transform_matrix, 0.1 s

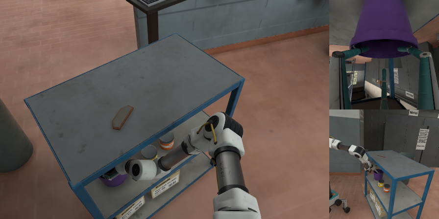R 611 -535 759, 79 -21 -57, 50 76 42, 96, tips 0 -59 199, 46 27 200, -44 26 200. Base. Camera 160 -110 1774, 22 -61 -76, -94 -34 0
matrix: -0.347 0.501 0.793 0.611 0.618 0.758 -0.208 -0.535 -0.705 0.417 -0.573 0.759; gripper: 0.096; thumb: 0.000 -0.059 0.199; index: 0.046 0.027 0.200; middle: -0.044 0.026 0.200
base: 0.000 0.000 0.000

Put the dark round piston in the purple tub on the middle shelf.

matrix: -0.348 0.501 0.792 0.610 0.618 0.758 -0.208 -0.535 -0.705 0.417 -0.574 0.759; gripper: 0.097; thumb: 0.000 -0.056 0.200; index: 0.048 0.028 0.200; middle: -0.047 0.027 0.200
